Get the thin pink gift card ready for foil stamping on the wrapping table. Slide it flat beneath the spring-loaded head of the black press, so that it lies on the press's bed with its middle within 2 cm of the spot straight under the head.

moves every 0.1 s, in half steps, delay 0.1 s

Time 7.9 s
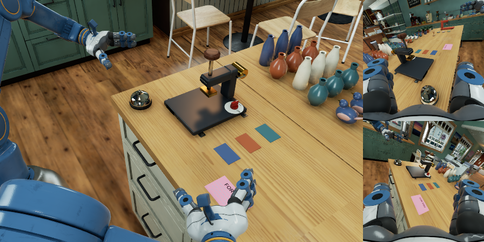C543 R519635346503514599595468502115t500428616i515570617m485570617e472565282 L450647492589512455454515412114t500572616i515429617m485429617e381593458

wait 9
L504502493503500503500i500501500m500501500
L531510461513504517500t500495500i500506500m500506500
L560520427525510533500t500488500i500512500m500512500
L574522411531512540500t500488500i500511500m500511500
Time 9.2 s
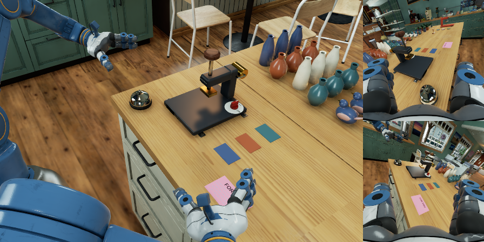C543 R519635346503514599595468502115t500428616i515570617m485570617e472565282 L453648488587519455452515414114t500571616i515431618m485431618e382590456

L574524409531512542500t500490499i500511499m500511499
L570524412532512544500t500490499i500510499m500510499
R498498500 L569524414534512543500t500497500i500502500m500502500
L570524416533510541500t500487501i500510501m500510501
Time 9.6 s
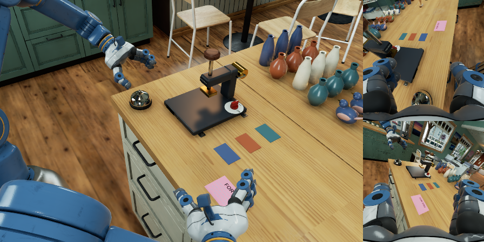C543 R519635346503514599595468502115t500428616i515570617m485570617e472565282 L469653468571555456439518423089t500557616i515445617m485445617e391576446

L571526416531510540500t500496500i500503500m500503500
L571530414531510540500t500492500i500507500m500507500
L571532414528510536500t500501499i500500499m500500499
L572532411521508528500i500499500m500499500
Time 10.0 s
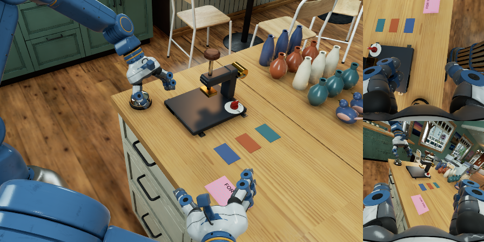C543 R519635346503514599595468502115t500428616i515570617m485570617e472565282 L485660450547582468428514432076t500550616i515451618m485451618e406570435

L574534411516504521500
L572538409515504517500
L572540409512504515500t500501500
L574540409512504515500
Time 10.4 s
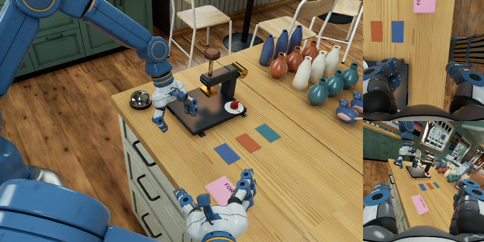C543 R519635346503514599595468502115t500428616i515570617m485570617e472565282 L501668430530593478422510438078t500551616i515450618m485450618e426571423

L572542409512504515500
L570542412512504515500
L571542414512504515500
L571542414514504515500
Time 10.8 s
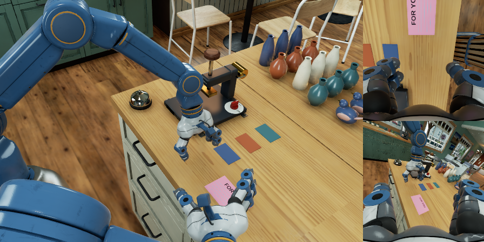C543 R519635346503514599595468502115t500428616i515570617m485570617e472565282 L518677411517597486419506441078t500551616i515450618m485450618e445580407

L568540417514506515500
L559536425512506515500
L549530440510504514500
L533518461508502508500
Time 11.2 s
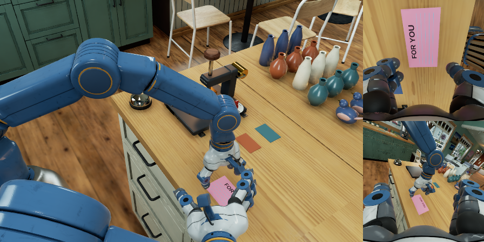C543 R519635346503514599595468502115t500428616i515570617m485570617e472565282 L532686392504600495417501445079t500551616i515450618m485450618e460598390

L517510477505502505500
L508504490
hold
L500498500
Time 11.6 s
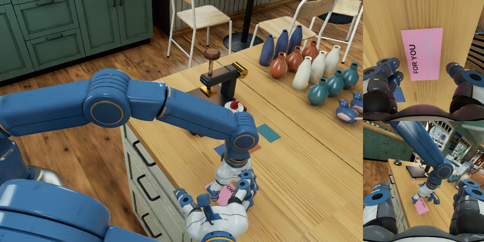C543 R519635346503514599595468502115t500428616i515570617m485570617e472565282 L537689386499600499416499446079t500551616i515450618m485450618e464610385

hold
hold
hold
L502510500
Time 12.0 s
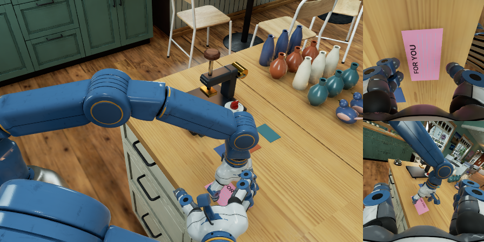C543 R519635346503514599595468502115t500428616i515570617m485570617e472565282 L537689386499600499416499446079t500551616i515450618m485450618e464610385

L501520498
L500522498
L500516500
L500514500
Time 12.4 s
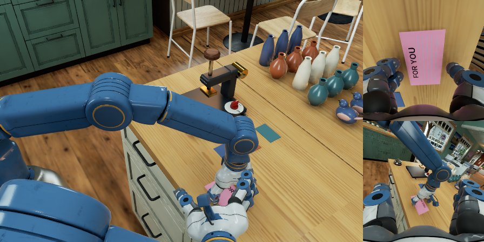C543 R519635346503514599595468502115t500428616i515570617m485570617e472565282 L538693386499600499416499446079t500551616i515450618m485450618e465612385

L500512500
hold
hold
hold
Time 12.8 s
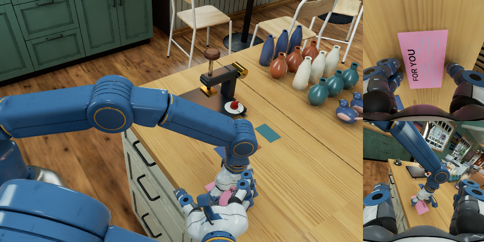C543 R519635346503514599595468502115t500428616i515570617m485570617e472565282 L538695386499600499416499446079t500551616i515450618m485450618e465614385

hold
L500502500
L500506500
hold
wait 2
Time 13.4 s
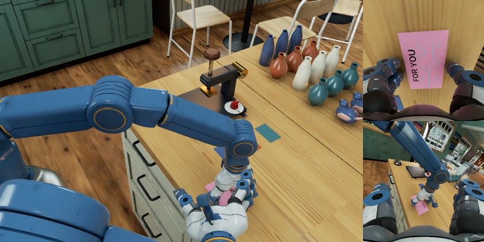C543 R519635346503514599595468502115t500428616i515570617m485570617e472565282 L538695386500600499416500446078t500551616i515450618m485450617e465614385

L498502500t500495499i500505499m500505499
hold
L498504500t500495498i500505498m500505498
L498506499t500494497i500506497m500506497
L498506499t500494497i500506497m500506497
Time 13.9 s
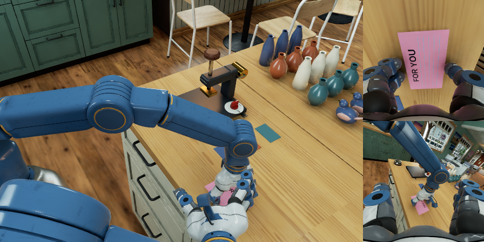C543 R519635346503514599595468502115t500428616i515570617m485570617e472565282 L538695386500600499416500446071t500547615i515454616m485454616e465614385

L498506499t500495497i500506497m500506497
Lt500495497i500505497m500506497
L500504500t500495497i500505497m500505497
L500504500t500495497i500505497m500505497
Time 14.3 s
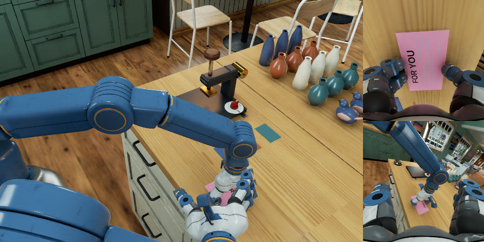C543 R519635346503514599595468502115t500428616i515570617m485570617e472565282 L538696386499600499416499446058t500541611i515460613m485460613e466614385

L500504500t500495497i500505497m500505497
Lt500500501i500505498m500505498
Lt500500501i500506499m500506499
Li500506499m500506499
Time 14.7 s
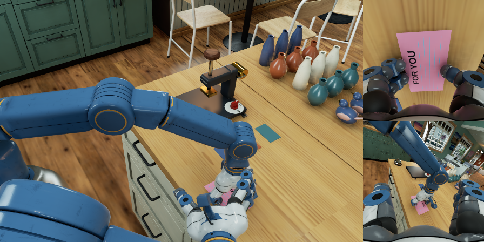C543 R519635346503514599595468502115t500428616i515570617m485570617e472565282 L538697386499600499416499446054t500540609i515462611m485463611e466615385

L498504499
L498504499
hold
L500502498
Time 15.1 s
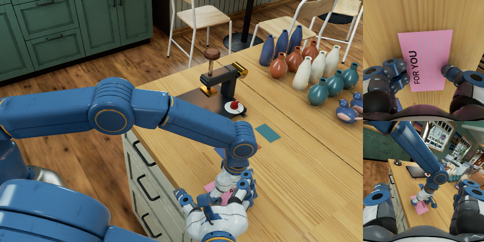C543 R519635346503514599595468502115t500428616i515570617m485570617e472565282 L538697386499600499416499446054t500541610i515464611m485464611e466615385

L498490500i500499500m500499500
L499474502t500496500i500501500m500501500
L496454516t500494499i500502499m500502499
L488446532t500493498i500504499m500504499
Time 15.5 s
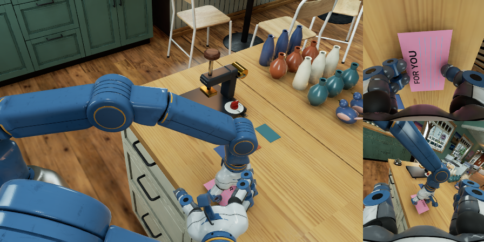C543 R519635346503514599595468502115t500428616i515570617m485570617e472565282 L538693387499600499416499446054t500540611i515464611m485464611e465613385

L480452551
L474468567
L466484579
L463494588e483468537
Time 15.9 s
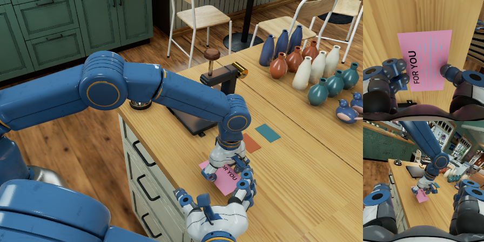C543 R519635346503514599595468502115t500428616i515570617m485570617e472565282 L533684399500600499416499446053t500539610i515463611m485463611e462603391

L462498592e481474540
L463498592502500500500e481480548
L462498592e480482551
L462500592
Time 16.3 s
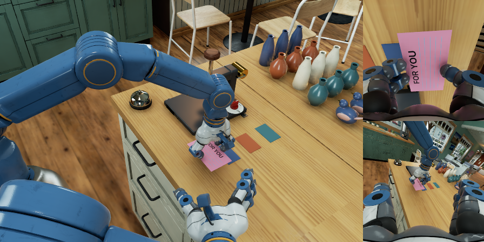C543 R519635346503514599595468502115t500428616i515570617m485570617e472565282 L524684419500600500416500446053t500539610i515463611m485463611e458596400

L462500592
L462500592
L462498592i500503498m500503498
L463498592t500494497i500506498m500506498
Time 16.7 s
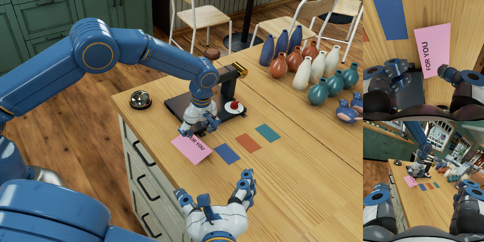C543 R519635346503514599595468502115t500428616i515570617m485570617e472565282 L516684440500600500416500446045t500535609i515467610m485467610e453594412

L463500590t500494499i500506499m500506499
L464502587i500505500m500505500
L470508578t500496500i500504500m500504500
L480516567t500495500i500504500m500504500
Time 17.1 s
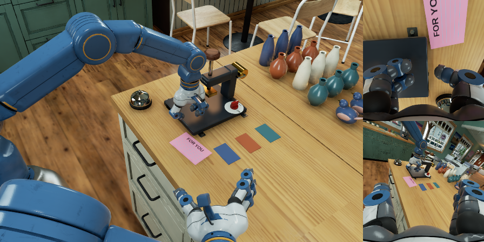C543 R519635346503514599595468502115t500428616i515570617m485570617e472565282 L508684460500600500416500446034t500529608i515472609m485472609e449596423

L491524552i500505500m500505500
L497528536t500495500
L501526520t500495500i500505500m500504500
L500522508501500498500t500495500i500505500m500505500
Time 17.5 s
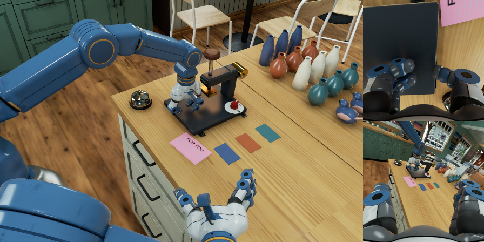C543 R519635346503514599595468502115t500428616i515570617m485570617e472565282 L506690470500600500416499446025t500524608i515477609m485477609e448604429

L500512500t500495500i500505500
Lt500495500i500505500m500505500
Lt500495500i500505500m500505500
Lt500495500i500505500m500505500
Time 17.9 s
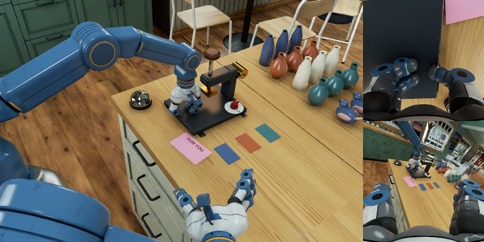C543 R519635346503514599595468502115t500428616i515570617m485570617e472565282 L506692470501600500416501446014t500519608i515482609m485481609e448606430

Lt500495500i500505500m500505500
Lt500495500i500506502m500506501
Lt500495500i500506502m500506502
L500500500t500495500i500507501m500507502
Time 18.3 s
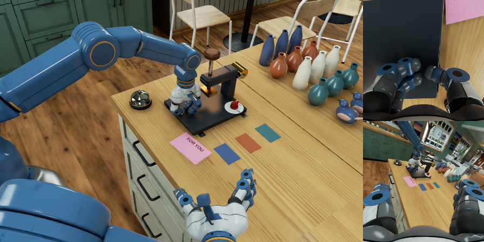C543 R519635346503514599595468502115t500428616i515570617m485570617e472565282 L506692470501600500416501446003t500513608i515487611m485487610e448605430

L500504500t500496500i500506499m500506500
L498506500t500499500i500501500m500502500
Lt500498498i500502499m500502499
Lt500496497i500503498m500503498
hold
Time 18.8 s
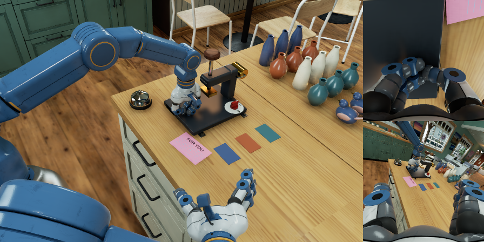C543 R519635346503514599595468502115t500428616i515570617m485570617e472565282 L507692470501600500416501446000t500509607i515493611m485493611e448606430

hold
L499488496t500501501i500499501m500499501
L500472492t500516508i500484507m500484507
L503464481t500533510i500465508m500465508
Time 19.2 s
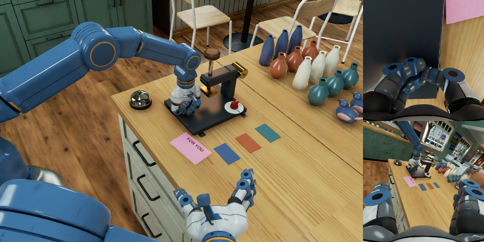C543 R519635346503514599595468502115t500428616i515570617m485570617e472565282 L506692470501600500416501446000t500507606i515494610m485494610e448605430

L504466468500498500500t500540508i500462507m500462507
L509478452500496502500i500471503m500471503
L511488439500492502500t500520500i500480499m500480499
L512496433498490500500
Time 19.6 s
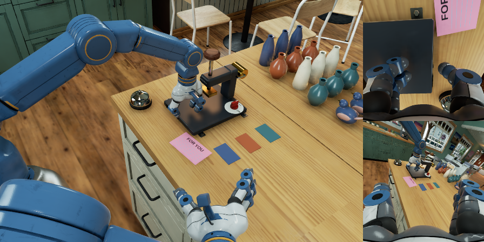C543 R519635346503514599595468502115t500428616i515570617m485570617e472565282 L508685463500600500417500445058t500542617i515461619m485461619e448599426

L511498431498490500500i500493499m500493499
L513500431500490500500
L513500431500490500500
L512500433498490500500
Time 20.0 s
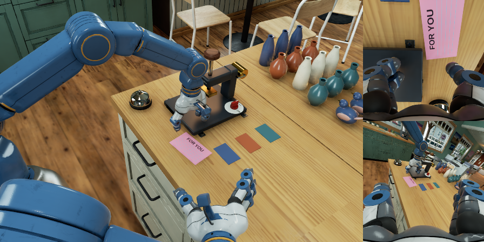C543 R519635346503514599595468502115t500428616i515570617m485570617e472565282 L511685449500600500421500439078t500551616i515451617m485451617e450594418

L509500440498492500500
L508508450
L507514461500498500500
L505516472
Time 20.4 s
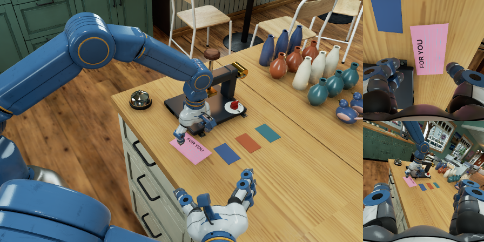C543 R519635346503514599595468502115t500428616i515570617m485570617e472565282 L513686435500600499425499434079t500552616i515450617m485450617e452591411

L503516481
L501512489
L500506494
L499502496
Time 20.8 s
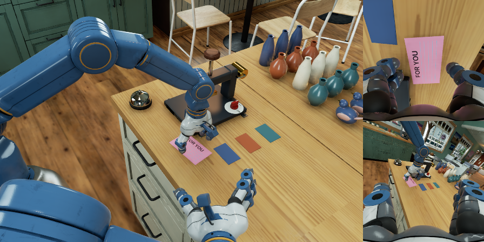C543 R519635346503514599595468502115t500428616i515570617m485570617e472565282 L514689431500600499425499434079t500552616i515450617m485450617e453592408

hold
hold
hold
L500514500
L500528498
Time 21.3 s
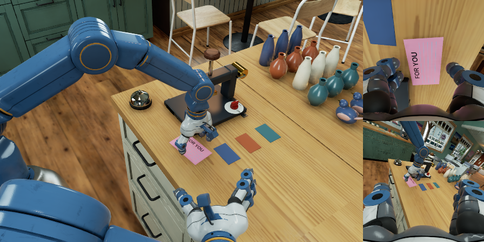C543 R519635346503514599595468502115t500428616i515570617m485570617e472565282 L514689430500600499425499434079t500552616i515450617m485450617e453593408

L498530499
L498520500
L498510499
L500504498
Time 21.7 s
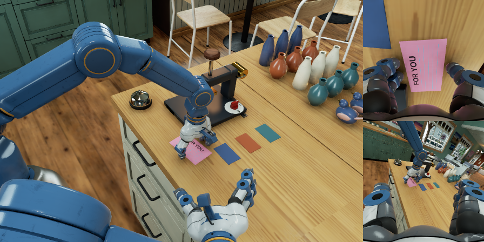C543 R519635346503514599595468502115t500428616i515570617m485570617e472565282 L514695430500600499425499434079t500552616i515450617m485450617e455596409

hold
hold
L500502500t500495499i500505499m501505499
hold
L500504500t500495499i500505499m500506499
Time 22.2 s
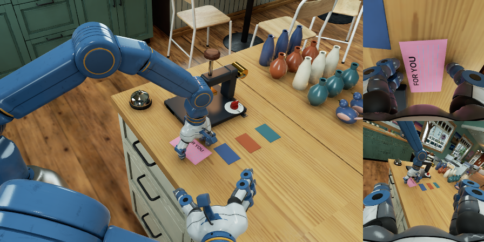C543 R519635346503514599595468502115t500428616i515570617m485570617e472565282 L514695430500600500425500434078t500551616i515450617m484450617e455595408

L498506499t500494497i500507497m500507497
L498506499t500494497i500507497m500507497
L498506499t500495497i500506497m500506497
L500506500t500495497i500506497m500506497
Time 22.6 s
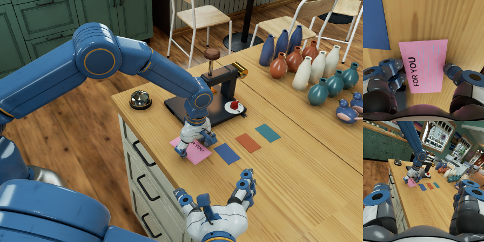C543 R519635346503514599595468502115t500428616i515570617m485570617e472565282 L514696430500600499425500434065t500544613i515457615m485457614e455596409

L500506502t500495497i500505497m500505497
L500506502t500494497i500505497m500505497
Lt500494497i500505497m500505497
L500504500t500499500i500505498m500505498
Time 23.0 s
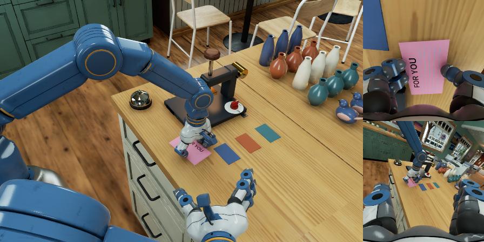C543 R519635346503514599595468502115t500428616i515570617m485570617e472565282 L514697430499600499425499434055t500540610i515462611m485463611e455597409

hold
Li500506499m500506499
hold
L500502500
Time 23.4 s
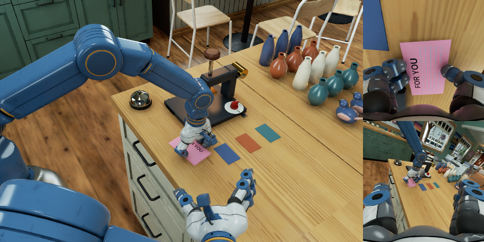C543 R519635346503514599595468502115t500428616i515570617m485570617e472565282 L514697430499600499425499434054t500540610i515464611m485464610e455597409

L498494499
L498486499m500504499
L500476500i501499500m500499500
L500470500t500495499i501500499m500500499
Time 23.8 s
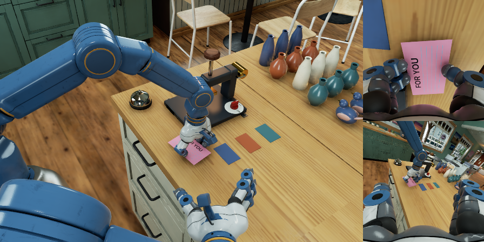C543 R519635346503514599595468502115t500428616i515570617m485570617e472565282 L514695430500600499425499434054t500542610i515465611m485465611e455596409

L500470500t500493499i500502499m500502499
L500472500t500493499m500504499
L500484500i500504499e499492490
Le502500491
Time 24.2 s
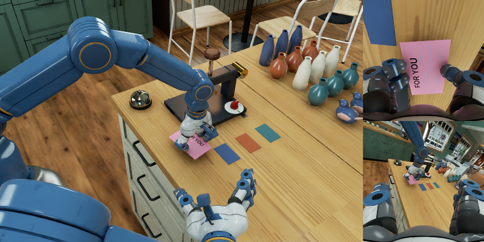C543 R519635346503514599595468502115t500428616i515570617m485570617e472565282 L514689430500600499425499434053t500539610i515463611m485463611e453592408

hold
L500498500
L499496504
L494486526
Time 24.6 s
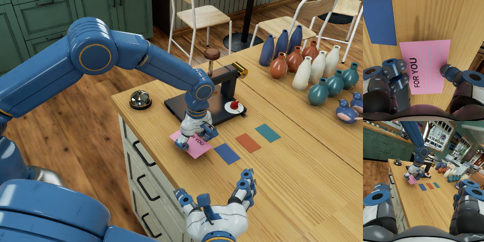C543 R519635346503514599595468502115t500428616i515570617m485570617e472565282 L514689430500600499425499434053t500539610i515463611m485463611e453592407

L490476550
L485482572500506500500
L482492583500514500500
L479498586502516500500
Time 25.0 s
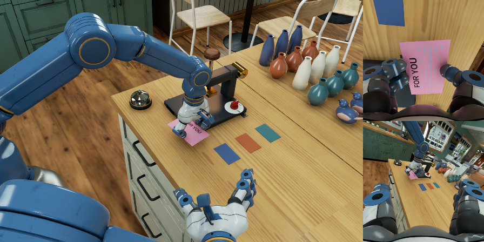C543 R519635346503514599595468502115t500428616i515570617m485570617e472565282 L511685443500600499423499436053t500539610i515463611m485463611e451592412

L480500584502514500500
L485506578502512500500
L491514568500510500500
L497520552
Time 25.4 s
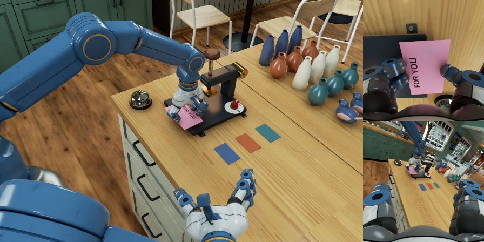C543 R519635346503514599595468502115t500428616i515570617m485570617e472565282 L508686460500600500417500445053t500539610i515463611m485463611e449597423

L504524538
L503524522
L500520508
L500510502
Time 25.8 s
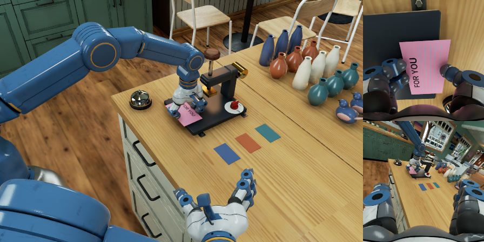C543 R519635346503514599595468502115t500428616i515570617m485570617e472565282 L508691468500600500416500446053t500539610i515463611m485463611e449605428

L500504500
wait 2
L500500500t500496499i500503499m500504499
L500498500t500500502i500499502m500499502
L500496500t500505504i500495504m500495504
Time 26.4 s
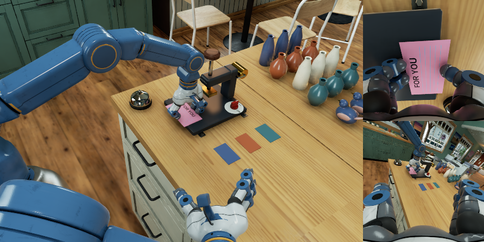C543 R519635346503514599595468502115t500428616i515570617m485570617e472565282 L508691468499600500416499446053t500539610i515463611m485463611e450606428

L500494500t500507504i500493505m500494504
L500492498t500508503i500493503m500493503
L498488499500498498500
L494482500499488490500t500502500i500498500
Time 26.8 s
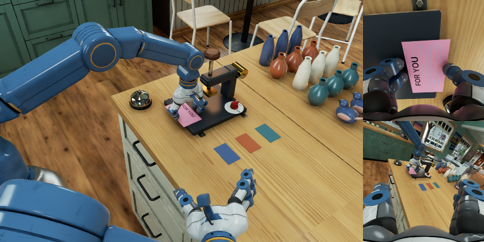C543 R519635346503514599595468502115t500428616i515570617m485570617e472565282 L508690468500600500416500446065t500545614i515457616m485457615e449605428

L491476498497476480500m500499500
L487476497497466472500t500499500
L484482496496460468500
L484486496494458467500
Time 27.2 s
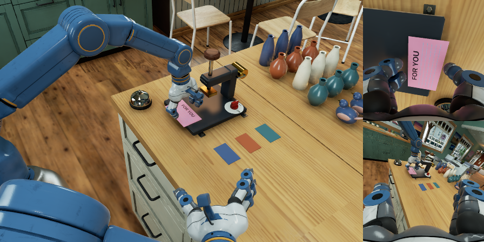C543 R519635346503514599595468502115t500428616i515570617m485570617e472565282 L506686467517599500430512430068t500546614i515456616m485456616e444595429

L484490496494458467500
L485492498496458466500
L487494497496458466500
L489496497496458468500
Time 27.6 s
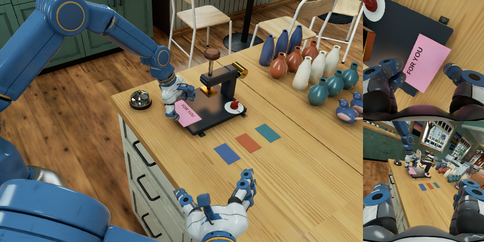C543 R519635346503514599595468502115t500428616i515570617m485570617e472565282 L503684466541591505461523411067t500546615i515456616m485456616e433584431

L489498497496458468500
L489502497496460466500
L489504499496460466500
L492504500496458466500
